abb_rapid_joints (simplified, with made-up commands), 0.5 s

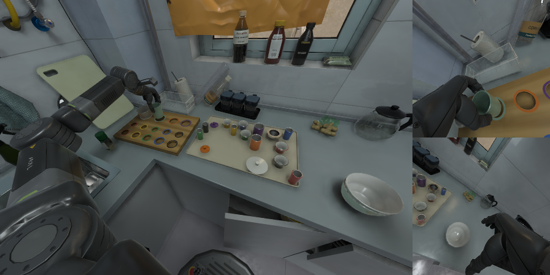R joints 113 63 -67 121 83 -98 56, 444 -255 1054, 0 0 -100, 100 0 0, 96, tips 15 -12 123, 21 106 124, 4 106 125, -13 107 122, -28 104 102. L joints 86 79 -67 72 73 -64 19, 532 633 898, 0 0 -100, -91 -42 0, 49, tips 16 -14 124, 23 -78 125, 6 -78 125, -10 -43 56, -22 -42 51. Torso joints 188. Base. Head 32 37. Camera 145 47 1273, 58 42 -70, 52 -85 -8
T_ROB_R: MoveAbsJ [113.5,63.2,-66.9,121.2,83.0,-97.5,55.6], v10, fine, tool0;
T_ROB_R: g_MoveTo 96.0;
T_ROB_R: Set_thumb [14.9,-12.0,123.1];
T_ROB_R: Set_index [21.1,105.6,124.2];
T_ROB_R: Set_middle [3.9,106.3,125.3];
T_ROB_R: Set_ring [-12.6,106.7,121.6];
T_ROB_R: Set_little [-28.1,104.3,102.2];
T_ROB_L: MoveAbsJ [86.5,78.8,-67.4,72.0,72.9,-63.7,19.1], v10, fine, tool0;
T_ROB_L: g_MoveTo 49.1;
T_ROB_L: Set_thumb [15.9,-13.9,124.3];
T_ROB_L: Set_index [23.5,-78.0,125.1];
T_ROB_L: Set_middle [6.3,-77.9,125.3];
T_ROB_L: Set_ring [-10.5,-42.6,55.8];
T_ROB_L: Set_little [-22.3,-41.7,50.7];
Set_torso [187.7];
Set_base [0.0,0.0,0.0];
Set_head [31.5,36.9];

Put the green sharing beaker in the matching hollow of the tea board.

T_ROB_L: MoveAbsJ [86.1,78.9,-67.5,72.4,72.7,-63.3,19.6], v10, fine, tool0;
T_ROB_L: g_MoveTo 34.3;
T_ROB_L: Set_thumb [16.4,-29.0,122.2];
T_ROB_L: Set_index [22.5,-69.9,124.1];
T_ROB_L: Set_middle [6.3,-70.8,123.8];
T_ROB_L: Set_ring [-10.7,-42.8,55.7];
T_ROB_L: Set_little [-21.9,-41.7,50.6];
Set_base [0.1,0.2,0.0];
